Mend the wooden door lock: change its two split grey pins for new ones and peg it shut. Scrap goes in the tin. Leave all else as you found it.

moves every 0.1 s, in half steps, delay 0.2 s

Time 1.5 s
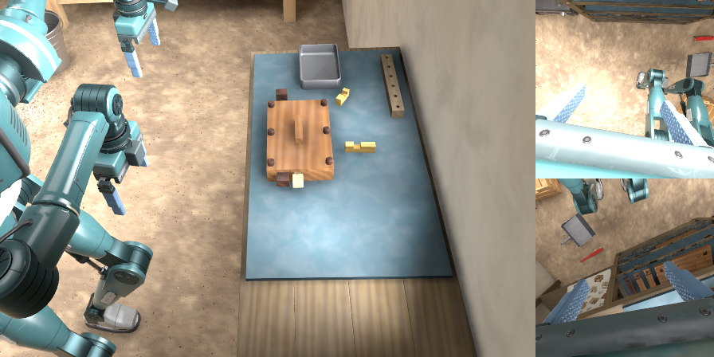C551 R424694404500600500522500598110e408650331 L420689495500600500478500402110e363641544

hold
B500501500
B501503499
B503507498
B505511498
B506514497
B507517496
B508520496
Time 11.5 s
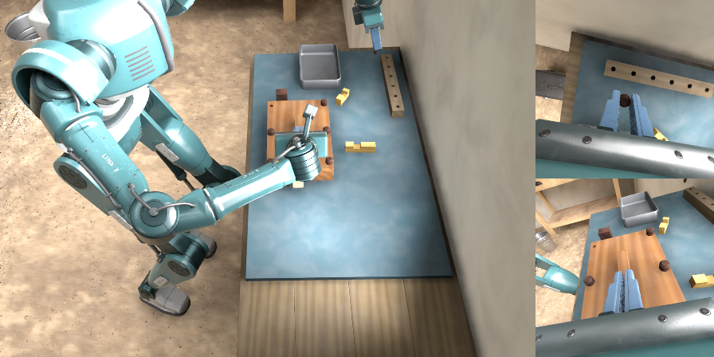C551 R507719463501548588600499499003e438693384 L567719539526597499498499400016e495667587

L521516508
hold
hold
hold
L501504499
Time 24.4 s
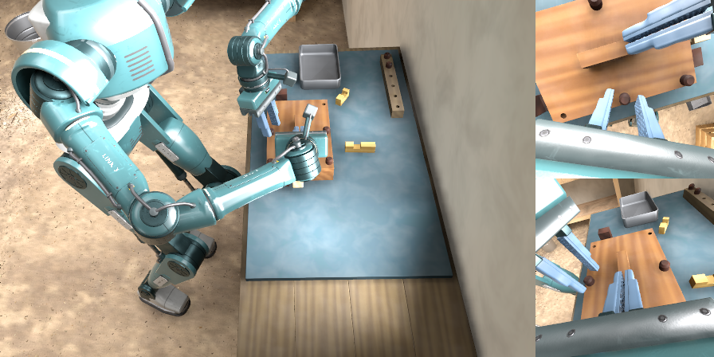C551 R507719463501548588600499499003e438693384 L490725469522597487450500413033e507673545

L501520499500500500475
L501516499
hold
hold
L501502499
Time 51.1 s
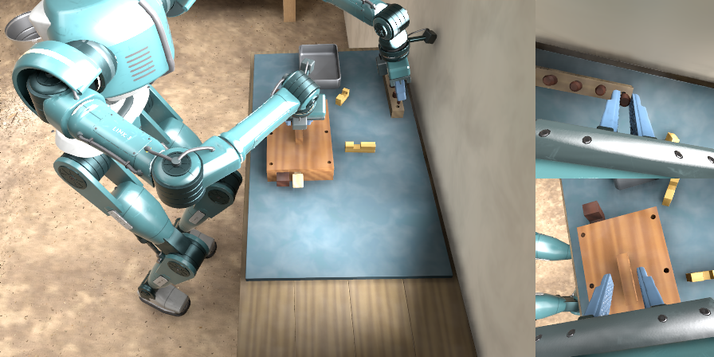C551 R507718469501587550600500499036e452672390 L572723493525597499497500400015e508669549

hold
hold
L499498499
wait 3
R500514500500500500496 L500510500
R500528500 L500522500
R500532500 L500528500
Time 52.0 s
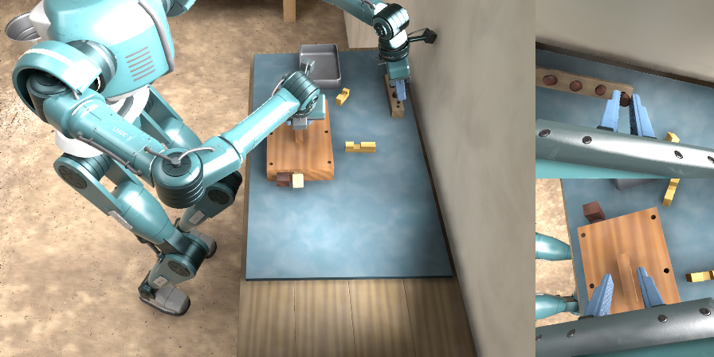C551 R507719469501587550600500499032e452673390 L572724493525597499497500400015e508670549

R500528500500498500475 L500528500
R500518500 L500526500
L500522500
L500514500
hold
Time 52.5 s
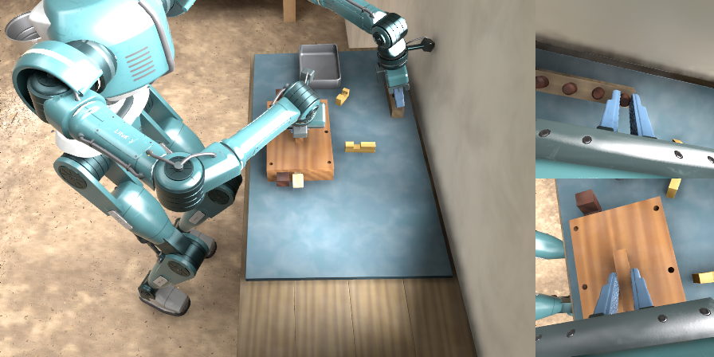C551 R507724469500587550600500499018e452675391 L572730493525597499497500400015e507673549

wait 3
R500502500
R500492500
R500482500
R500480500
hold
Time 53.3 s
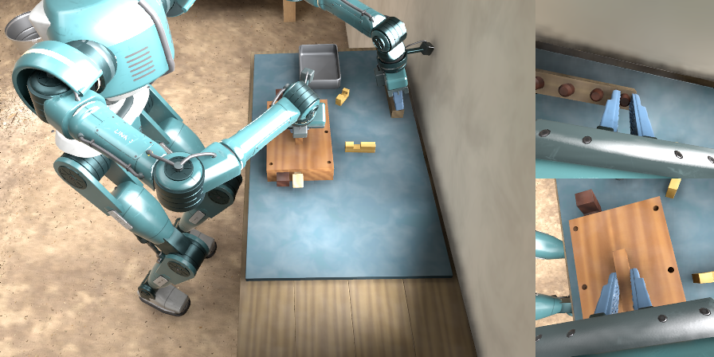C551 R507723469500587550600500499018e452675391 L572731493525597499497500400015e507673549

hold
hold
R501480492 L500500500501498499512
R501462477
R500454449 L500500500500500500500
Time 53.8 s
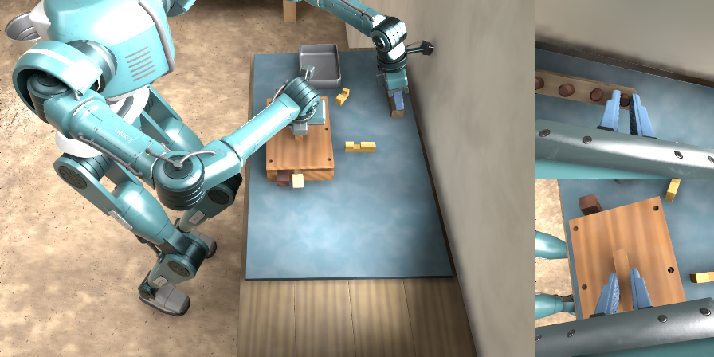C551 R507721469500587550600500500018e452674390 L572731493525597499497500400015e507673549

R501458419
R501466398501502501500
R499478387 L499496499
R497490382 L499478499
R499498384 L500456500
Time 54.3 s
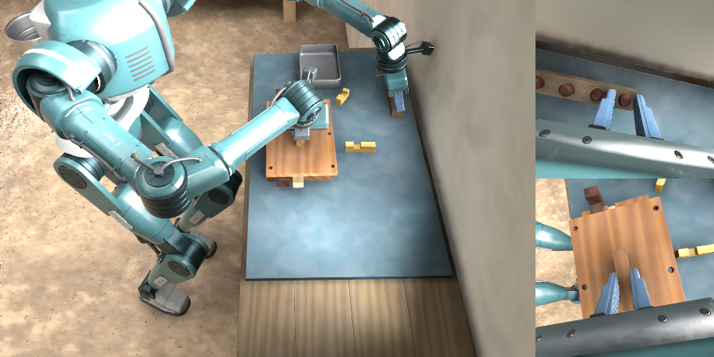C551 R507711449500586550600501499018e443670380 L572731493525597500498500400027e507673549

R499508384 L499446501
R499516384 L499452501
R499528387e473502481 L500472500
R498538392 L500490500
R499554405
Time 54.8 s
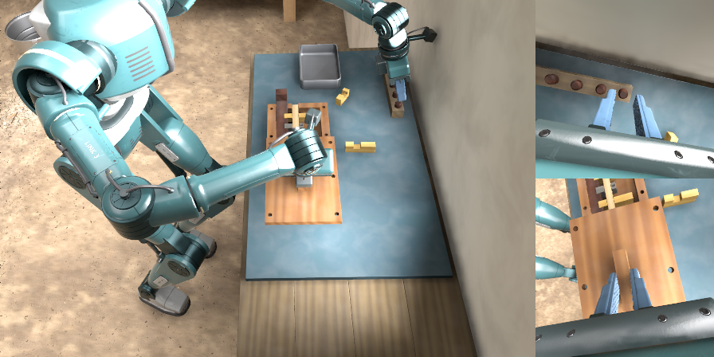C551 R506713418500586551600501499018e433670372 L571720493525597500498501400027e508668549

R499566423
R499564453
R498552480
R499538496
R500526500
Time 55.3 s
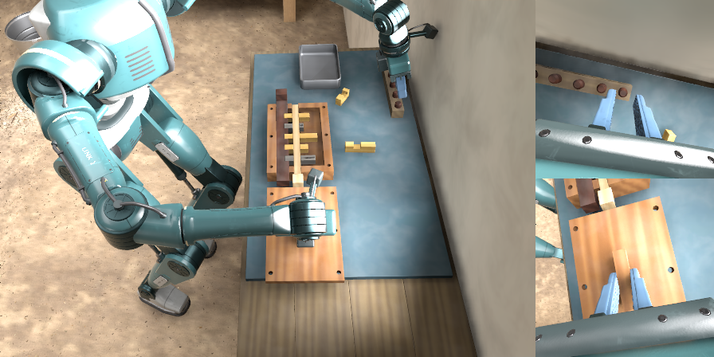C551 R506728398500586551600501499018e431676372 L571720492525597500498501400027e508668549

hold
R500506500
hold
hold
R500500500500500500500
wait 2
